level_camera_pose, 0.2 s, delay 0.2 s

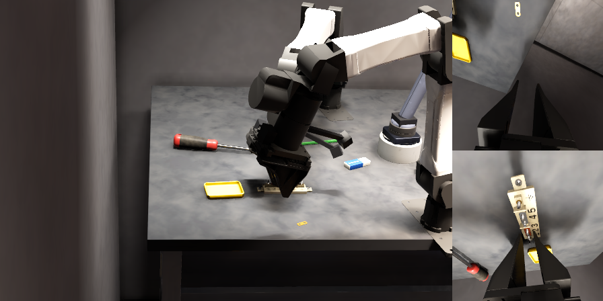R 149 800 1412, -35 94 -2, 8 1 -100, 19. L 144 704 1211, -33 95 -2, 29 8 -95, 30. Camera 1687, 2 46 89, 100 -5 0
R537700603465594498508501400019 L536676553467595498529508405030

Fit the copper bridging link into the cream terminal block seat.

R538686606463592490508493401019
